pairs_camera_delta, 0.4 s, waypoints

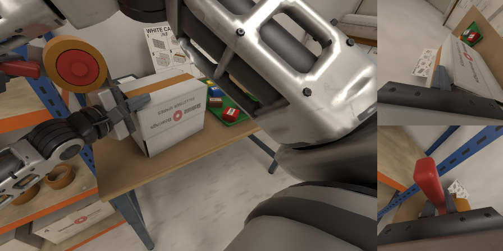R -327 -112 293, -18 -46 87, 36 -85 -38, 22. L -116 -73 426, 53 -48 70, 20 87 44, 0. Base. Head -38 41. Camera 426, 0 -75 -66

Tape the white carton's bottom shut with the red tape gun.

R: position x=-5 y=+14 z=+9 rotation rx=+0.5 ry=+0.5 rz=-0.5 grip=-22 | L: position x=-1 y=+6 z=+7 rotation rx=-1.3 ry=-0.1 rz=-0.1 | base forward=+0 left=+0 turn_left=+0.0 | head pan=+0.2 tilt=+0.0
